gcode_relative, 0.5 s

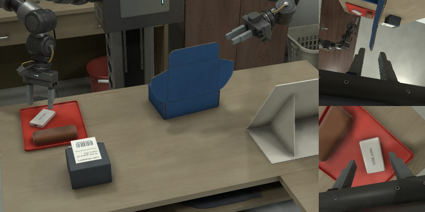R 507 -512 73, 20 -17 -97, -66 -75 0, 69. L 641 142 271, 4 -95 -31, 100 5 0, 30. Base. Camera 2052 -632 1045, -79 28 -55, 34 94 0

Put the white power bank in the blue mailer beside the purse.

T1 G91 G1 X-0.7 Y-0.7 Z-26.6
